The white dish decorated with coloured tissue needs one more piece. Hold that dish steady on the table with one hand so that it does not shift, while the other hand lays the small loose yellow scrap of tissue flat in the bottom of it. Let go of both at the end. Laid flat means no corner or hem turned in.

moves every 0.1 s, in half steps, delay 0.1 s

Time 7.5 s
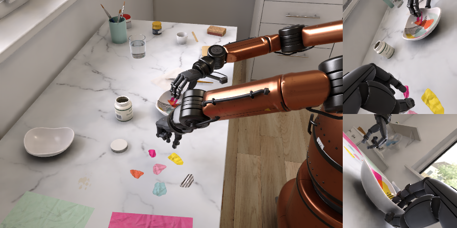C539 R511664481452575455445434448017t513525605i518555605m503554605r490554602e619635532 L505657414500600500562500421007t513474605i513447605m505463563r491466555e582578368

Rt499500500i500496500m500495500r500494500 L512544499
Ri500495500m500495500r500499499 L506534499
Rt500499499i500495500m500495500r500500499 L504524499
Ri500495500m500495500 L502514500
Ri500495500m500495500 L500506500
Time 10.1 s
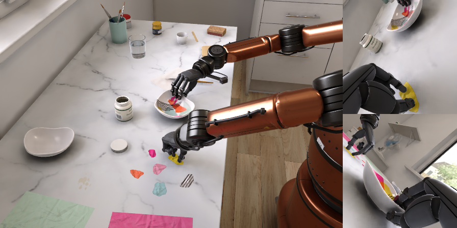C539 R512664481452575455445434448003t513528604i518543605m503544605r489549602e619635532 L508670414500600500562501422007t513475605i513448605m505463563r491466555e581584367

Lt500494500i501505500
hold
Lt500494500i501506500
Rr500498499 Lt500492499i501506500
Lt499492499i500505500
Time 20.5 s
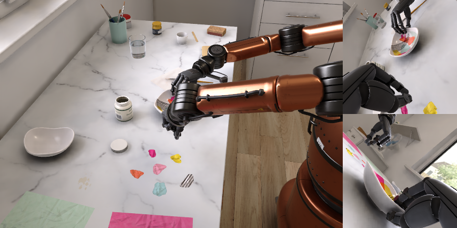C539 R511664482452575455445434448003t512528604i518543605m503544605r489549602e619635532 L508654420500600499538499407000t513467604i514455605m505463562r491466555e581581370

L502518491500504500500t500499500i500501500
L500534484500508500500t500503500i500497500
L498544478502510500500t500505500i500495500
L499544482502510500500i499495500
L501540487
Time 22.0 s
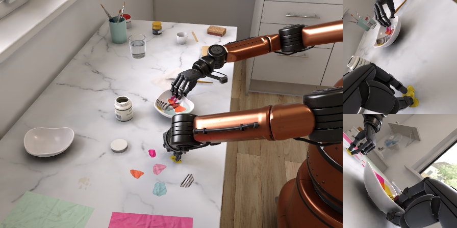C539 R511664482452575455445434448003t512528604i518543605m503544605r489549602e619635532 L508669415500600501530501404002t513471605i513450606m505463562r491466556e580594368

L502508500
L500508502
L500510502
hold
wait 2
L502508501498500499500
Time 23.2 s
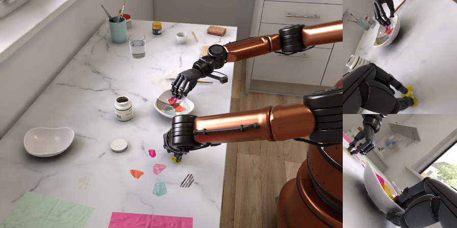C539 R512664482452575455445434448003t513528604i518543605m503544605r489549602e619635532 L508670415500600501530501405002t512472604i513451605m505463562r491466556e579594368

Lt500499500i500499500
hold
L502508500500500500500t501497500i501504500
hold
L501510498502500500500t500496500i500504500
L503510497i500505500
Lt500497500i501505499
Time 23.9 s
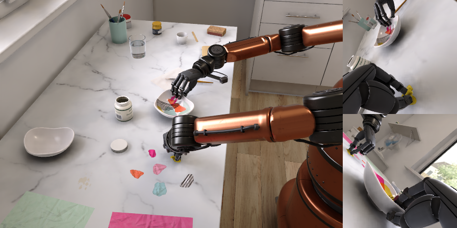C539 R512664482452575455445434448003t512528604i518543605m503544605r489549602e619635532 L508670415499600502530503405000t513468604i514454606m505463562r491466556e580595368

Lt500497501i501506499
Lt500497500i501507498
Lt500496500
Lt500497499
L501496498t501493497i502512496m500500498r500500498
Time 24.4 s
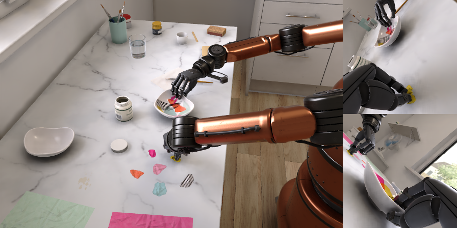C539 R512664482452575455445434448003t513528604i518543605m503544605r489549602e619635532 L508670415499600503530503405000t512465605i513453606m505463562r491466556e580595367

L501476498i502511496m500500497
L501444504500498502500t501493498i502510497r500500497
L501416512502494501500t501493498m500500497
L501420535502484500500r500500498
L499442560500472500500t500494498i501509497m500500497r500500498
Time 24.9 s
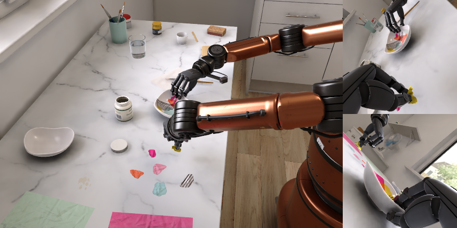C539 R511664482452575455445434448003t512528604i518543605m503544605r489549602e619635532 L508659415499600503532503405000t513466605i514455606m505463559r491466553e581587366

L498462573500464500500r500499498
L498472575500462500500m500500499
L498478575500464500500i501507498
L500484572500464500500
L500490572500462500500m500500501
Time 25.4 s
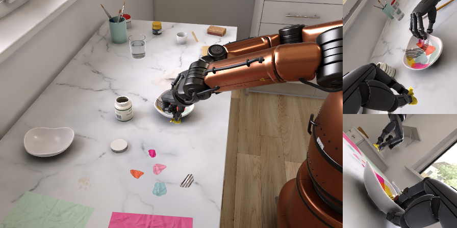C539 R511664482452575455445434448003t512528604i518543605m503544605r489549602e619635532 L508648436498600502562503422000t512467605i514456606m505463556r491465550e582570378

L500494572500462500500
L500498572500462500500
L499502570500464500500
L500504566500464498500
L501506560500466498500
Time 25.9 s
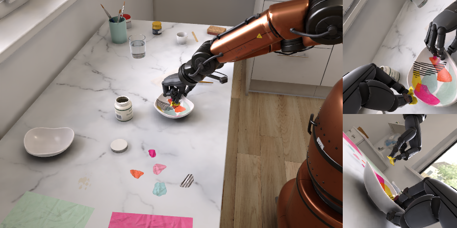C539 R511664482452575455445434448003t512528604i518543605m503544605r489549602e619635532 L507648453498600502583502445000t513467605i514456606m505463557r491465550e584560405

L501506551500472500500
L500506541500478500500
L500506531500482500500
L500504525498486500500
L501502514498492500500
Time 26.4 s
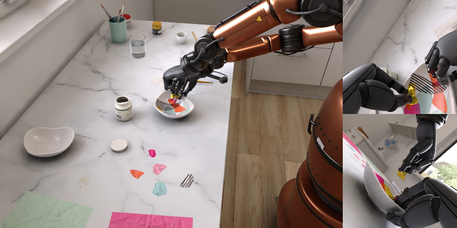C539 R511664482452575455445434448003t512528604i518543605m503544605r489549602e619635532 L507650467499600501595502468000t513467605i514456606m505463557r491465550e589562428

hold
hold
hold
L500500500
L500502500
hold
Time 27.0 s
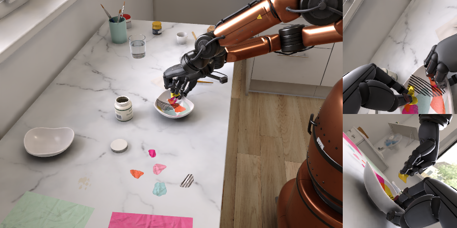C539 R511664482452575455445434448003t512528604i518543605m503544605r489549602e619635532 L507650468498600500595502470000t513467605i514456606m505463557r491465550e591563432

hold
L500520498500500502500
L498540499
L496554499
L496554499502500501500
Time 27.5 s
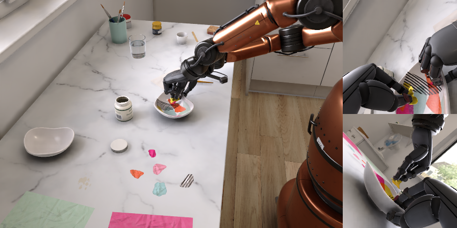C539 R511664482452575455445434448003t512528604i518543605m503544605r489549602e619635532 L507656468498600500595502470000t513467605i514456606m505463557r491465550e590566433

L498546500
L498538500
L500528500
L500520500
hold
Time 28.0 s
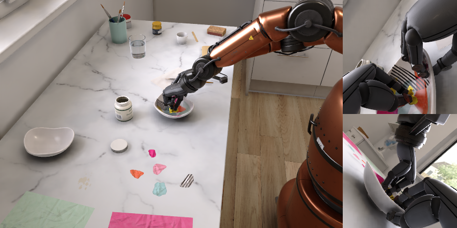C539 R511664482452575455445434448003t512528604i518543605m503544605r489549602e619635532 L506667468497600501595503470000t513467605i514456606m505463557r491465550e587575434

hold
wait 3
L500500500
L500502500
L502504500
Rt500503500m500500499r501499500 L502504500
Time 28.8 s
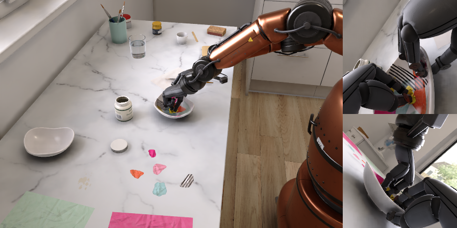C539 R511664482452575455445434448003t512527604i518543605m503544605r489549602e619635532 L506668468497600501595503470000t513467605i514456606m505463557r491465550e587576434

hold
hold
hold
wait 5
L501504498500500498500t500495499i500504499m500500501r500500501
L500504498497500497500t500499499i499500499m500500503r500501503
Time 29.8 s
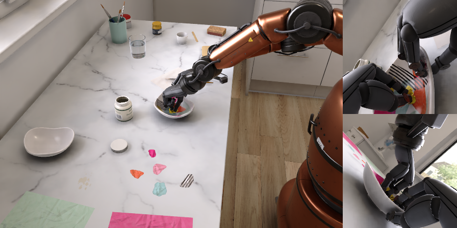C539 R512664482452575455445434448004t512527605i518543605m503544605r490548602e619635532 L506668468497600501595503470000t513467605i514456606m505463557r491465550e587576434

Lt500502500i499497500m500500505r500501505
L502504500500500498500t500503499i499496499
Li499495499
hold
Li500496499
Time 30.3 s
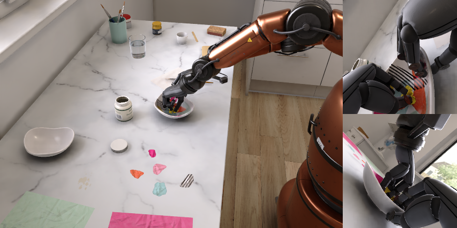C539 R512664482452575455445434448004t512527605i518543605m503544605r490548602e619635532 L506668468499600501595501470000t512469604i514453605m505463562r491466555e586576434

L500502498i500498500
Li500500501m500501499r500500499
hold
Rm500499500 Lt500501500i500501500
Lm500500499
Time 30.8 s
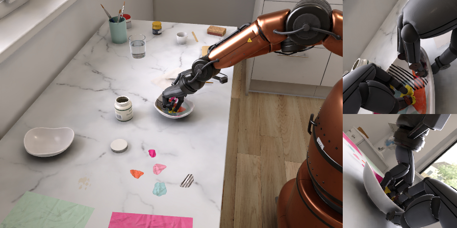C539 R512664482452575455445434448004t512527605i518543605m503544605r490548602e619635532 L506668468499600501595501470000t512469604i514452605m505464562r491466555e586576434

hold
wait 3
L502502500500500498500
L500504500498500492500r500500499
L500504500496500493500
hold
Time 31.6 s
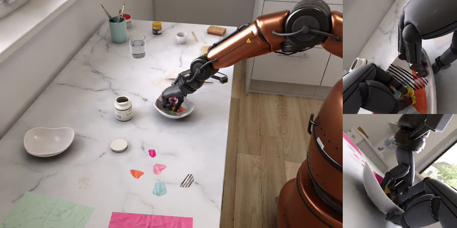C539 R512664482452575455445434448004t512527605i518543605m503544605r490548602e619635532 L506668468502600500595498470000t512469604i514453604m505463561r491466554e586577433

L502504500500500498500
hold
hold
hold
L502506500500500502500t500501501i499498501r500500501
L502504500501500504500t500503501i499496501m500500501
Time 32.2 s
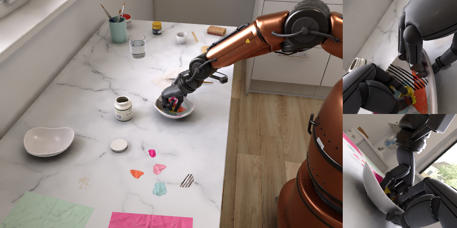C539 R512664482452575455445434448004t512527605i518543605m503544605r490548602e619635532 L506668468503600499595497470000t512469604i514453604m505464561r491466554e585578433

Lt500504501i499494501r500500502
hold
Lt500505501i499494501m500500501
Lt500505501i499494501
Lt500506500i499494501
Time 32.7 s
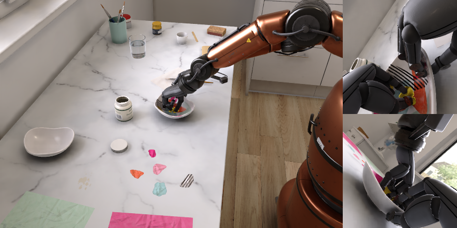C539 R512664482452575455445434448004t512527605i518543605m503544605r490548602e619635532 L506668468501600500595499470001t512471604i513451604m505463562r491466556e586577433

Lt501506501i499493502
hold
Lt500505501i499493502
Li499493501
Li499493501
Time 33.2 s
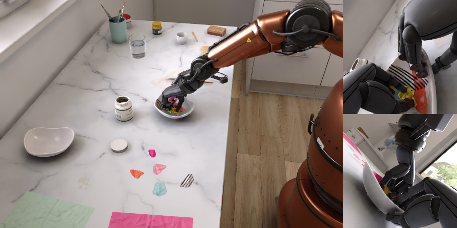C539 R512664482452575455445434448004t512527605i518543605m503544605r490548602e619635532 L506668468501600500595499470005t513474604i513449605m505463562r491466556e586577433

Li499493501
hold
Lt500501500i500497500
L501498498t500499500i500499500m500500499r500500499
L501486498i499500500
L500470500i500501500
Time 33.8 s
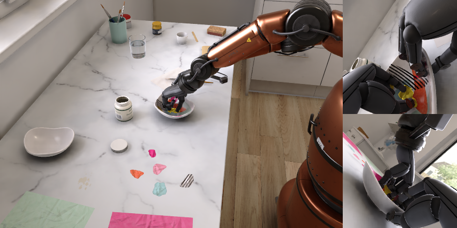C539 R511664482452575455445434448004t512527605i518543605m503544605r490548602e619635532 L506668468501600500596499470007t513475604i513447605m505463562r491466555e586577433

L500460502m500500499r500500499
L500462500i500499500m500500501r500500501
L500474500t500499500i500499500m500500501r500500501
L500488500m500500499r500499500
Lm500500499r500500499
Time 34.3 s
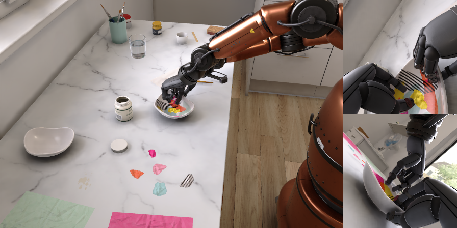C539 R511664482452575455445434448003t512527605i518543605m503544605r490548602e619635532 L506660468501600500595499470006t513474604i513447605m505463562r491466555e587571432

Lm500500499
L500502500t500496500i500503500m500500501r500500501
L496508501501500504500r500500501
L492514502502500508500
L493520504502500508500t499500500i500502500
L494522501501500506500t500496499i501503499
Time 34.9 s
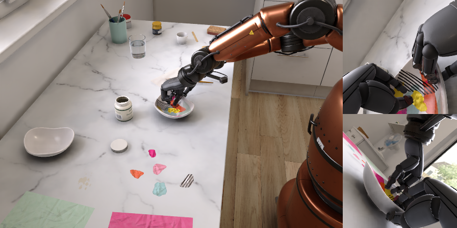C539 R511664482452575455445434448003t512527605i518543605m503544605r490548602e619635532 L505662468499600500595501470001t513470604i513450605m505463562r491466555e587572433

L496520501t500499500i500501500
L498518500t500498500i500501500
L500514500t500494498i500506498m500500498r500500498
L501512498t500501501i500500501m500500501r501500500
L501508498t500498500i500501500m500500501r501500500
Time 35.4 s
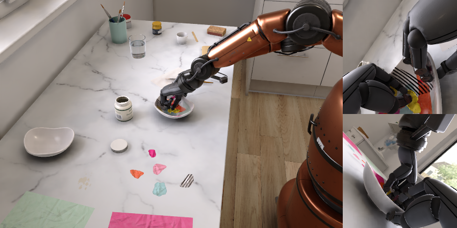C539 R511664482452575455445434448003t512527605i518543605m503544605r490548602e619635532 L504667469496600501595504470000t513466603i514454604m505463561r491466555e586577434

L500504500t500503501i500498501r500500501
L500502500
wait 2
Li499499501
Lt499502500
L500494500i499498501
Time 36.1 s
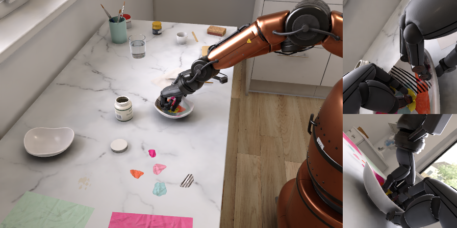C539 R511664482452575455445434448003t512527605i518543605m503544605r490548602e619635532 L504668468496600501595504470000t513468604i514453605m505463563r492466555e586577434

L500486500t500501500
L502476500500500498500
L506470499499500496500t500499500i500500499
L508474498499500496500
L508480498
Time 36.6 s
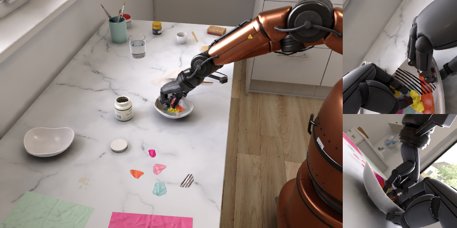C539 R511664482452575455445434448003t512527605i518543605m503544605r490548602e619635532 L504664468498600501595503470000t512470604i513452606m505463563r492466555e587574433

hold
L502494500
hold
hold
L500472500t500505500i499495500
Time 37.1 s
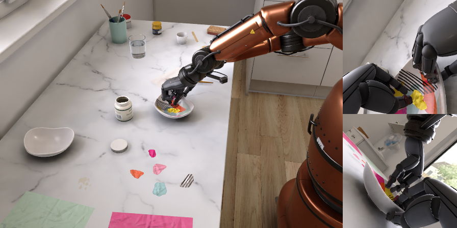C539 R511664482452575455445434448003t512527605i518543605m503544605r490548602e619635532 L505661468498600501595502470000t512469604i513452605m505463563r492466555e588572433

Rt500501500 L503446497t500517500i499484500
Rt500499500i500501500m500501500r500501500 L522428490t500527500i499473500
R502496501t500497500i500503500m500503500r500503500 L544428479
R510482508t500495500i500505500m500505500r500505500 L568446468i500487500
R518464516t500487500i500516501m500512500r500511500 L583468460
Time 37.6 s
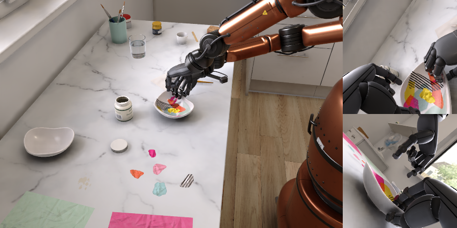C539 R512663482452575455445434448006t512526605i518544604m503545605r490549602e619635532 L510648466498600501595502470033t512491605i512429605m505463563r492466555e593559431

R522442521t501478499i500523501m500522500r500522500 L585478460
R524424523i500525501m500526501 L578482464
R526420522i500518500m500519500 L564486469
R529430524r500507499 L551488475
R534454527 L539490482
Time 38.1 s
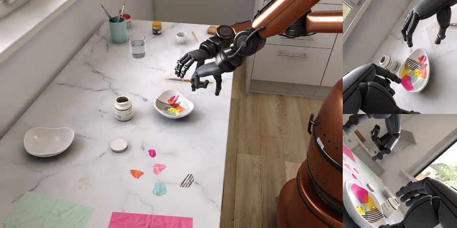C539 R518646488452575455445434448057t513504604i518574606m503574605r490572602e625623543 L532641455498600501595502470040t512497604i512424605m505463563r492466555e606542428

R538474529 L528492489
R534486527 L515496494
R523492519
R513496509 L500500498
hold
